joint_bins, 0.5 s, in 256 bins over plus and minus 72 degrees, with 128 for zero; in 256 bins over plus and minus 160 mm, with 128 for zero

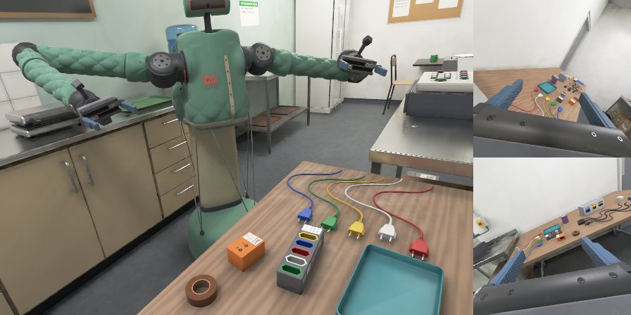R joints 42 107 -56 136 -73 -11 -7, 603 -440 263, 86 49 -13, 47 -87 -17, 110. L joints 30 75 -25 132 28 -27 -113, 718 332 320, 90 -44 -5, -42 -88 23, 110. Torso joints 587. Camera 1470 -355 445, -88 27 -39, 33 94 -8

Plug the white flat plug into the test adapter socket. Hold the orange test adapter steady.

127 111 147 104 122 177 137 255 129 101 124 109 107 152 116 231 128
